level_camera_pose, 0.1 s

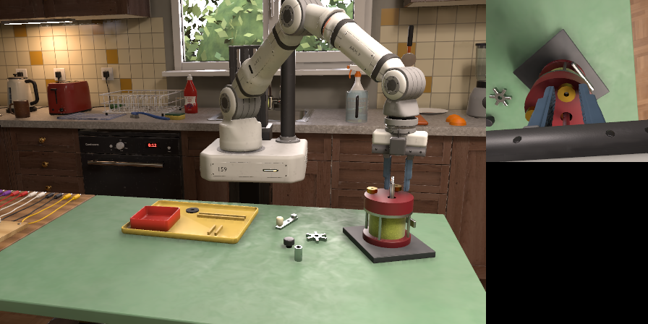R 340 304 988, 0 100 0, 92 0 -40, 30. Base. Camera 438, -1 24 97, 100 2 0
R585576497500600500592500460030 B500500500

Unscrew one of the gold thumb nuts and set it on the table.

R585576497500600500558500418030
